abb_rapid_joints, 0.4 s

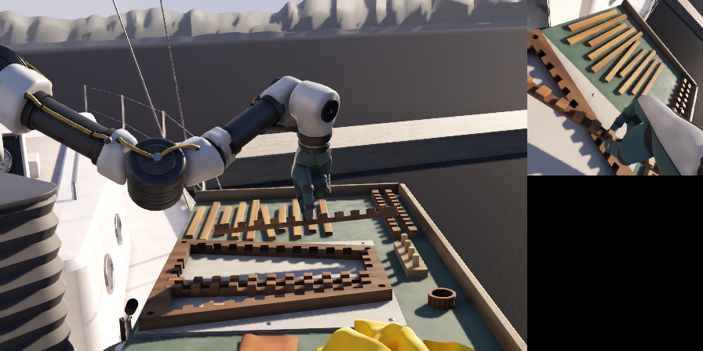R joints 31 52 81 65 -102 -53, 443 -527 91, -17 -22 -96, 62 73 -28, 3, tips 16 34 124, 16 61 125, 6 45 63, -10 43 56, -22 41 51. Torso joints 391. Base. Camera -539 -1325 448, 72 66 -21, 67 -74 -5
MoveAbsJ [31.1,51.9,80.8,65.4,-101.6,-53.0], vmax, fine, tool0;
g_MoveTo 3.3;
Set_thumb [15.9,34.5,123.9];
Set_index [16.3,60.8,125.0];
Set_middle [6.5,44.9,63.0];
Set_ring [-9.9,42.8,55.6];
Set_little [-21.7,41.5,51.2];
Set_torso [390.7];
Set_base [0.0,0.0,0.0];

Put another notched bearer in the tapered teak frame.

MoveAbsJ [32.8,50.6,78.5,63.7,-102.1,-54.4], vmax, fine, tool0;
g_MoveTo 0.0;
Set_thumb [17.1,43.5,121.1];
Set_index [17.4,52.3,122.3];
Set_ring [-10.0,43.0,55.2];
Set_little [-20.9,40.6,51.9];
Set_base [-47.1,35.1,-9.2];
